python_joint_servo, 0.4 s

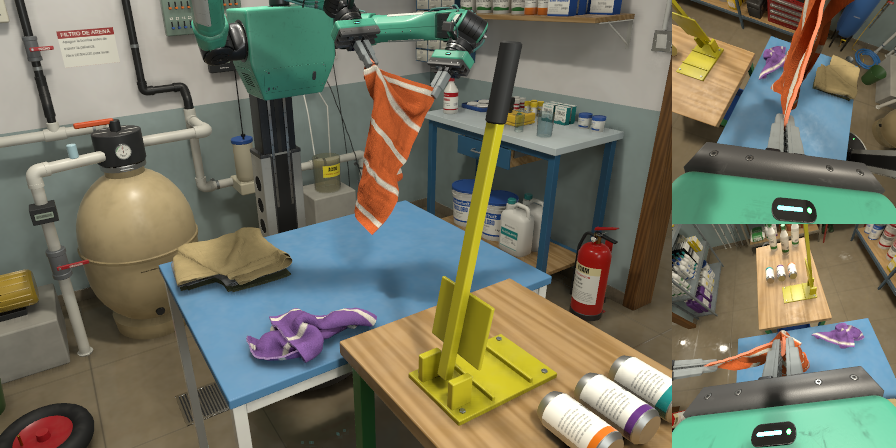R joints 129 17 -126 93 -102 53 82, 743 -61 1406, 73 0 -68, 0 -100 0, 7. L joints 93 35 -89 70 123 -63 -52, 756 124 1308, 13 -67 -73, -98 -18 -1, 3. Torso joints 866. Base. Camera 1905 -784 1586, -81 42 -41, 48 88 -5
right.servo_j([2.253, 0.293, -2.192, 1.618, -1.778, 0.923, 1.438])
right.gripper.move(0.007)
left.servo_j([1.622, 0.605, -1.559, 1.223, 2.155, -1.096, -0.903])
left.gripper.move(0.003)
torso.move(0.866)
base.move(0.000, 0.000, 0.000)

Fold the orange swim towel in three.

right.servo_j([2.225, 0.322, -2.182, 1.680, -1.944, 0.943, 1.560])
right.gripper.move(0.004)
left.servo_j([1.734, 0.527, -1.616, 1.147, 2.091, -1.286, -0.896])
left.gripper.move(0.000)
torso.move(0.865)
